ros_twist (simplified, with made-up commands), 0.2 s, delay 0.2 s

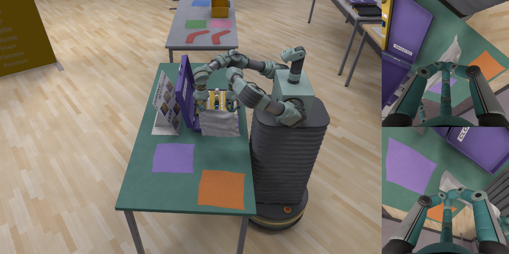R 549 80 285, 0 0 -100, -100 0 0, 0, tips 0 0 146, 11 6 138, -3 8 148. L 367 80 285, 0 0 -100, -88 47 0, 0, tips 0 9 146, 6 -2 148, -9 -3 146. Base. Camera 475 1464 1354, 8 -75 -66, -100 -7 -4

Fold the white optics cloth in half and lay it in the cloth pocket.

right_twist: {linear: {x: -0.001, y: -0.017, z: 0.004}, angular: {x: 0.00, y: 0.00, z: 0.00}}
right_gripper: {position: 0.029}
right_thumb: {thumb_x: 0.000, thumb_y: 0.000, thumb_z: 0.000}
right_index: {index_x: 0.000, index_y: 0.000, index_z: 0.000}
right_middle: {middle_x: 0.000, middle_y: 0.000, middle_z: 0.000}
left_twist: {linear: {x: 0.002, y: -0.019, z: -0.001}, angular: {x: 0.00, y: 0.00, z: 0.00}}
left_gripper: {position: 0.040}
left_thumb: {thumb_x: 0.000, thumb_y: 0.000, thumb_z: 0.000}
left_index: {index_x: 0.000, index_y: 0.000, index_z: 0.000}
left_middle: {middle_x: 0.000, middle_y: 0.000, middle_z: 0.000}
cmd_vel: {linear: {x: 0.000, y: 0.000}, angular: {z: 0.00}}
